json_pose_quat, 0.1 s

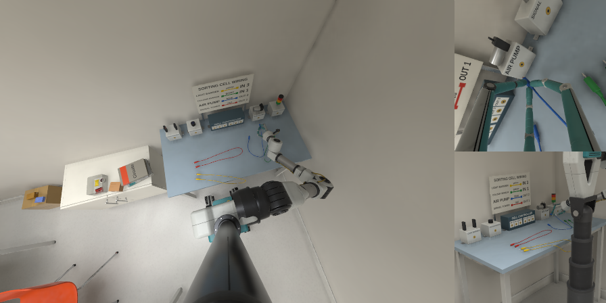R 574 -465 67, 82 -6 -58, -57 5 -82, 7, tips 0 -15 200, 8 2 198, -7 2 198. Base. Camera 27 -26 1178, 35 -9 -93, -27 -96 -1
{"arm": {"position": [0.574, -0.465, 0.067], "rotation": [0.313, -0.602, 0.652, -0.337], "gripper": 0.007, "thumb": [0.000, -0.015, 0.200], "index": [0.008, 0.002, 0.198], "middle": [-0.007, 0.002, 0.198]}, "base": [0.000, 0.000, 0.000]}

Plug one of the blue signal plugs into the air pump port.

{"arm": {"position": [0.614, -0.486, 0.052], "rotation": [0.312, -0.627, 0.640, -0.316], "gripper": 0.004, "index": [-0.005, 0.001, 0.194], "middle": [0.005, 0.000, 0.193]}}
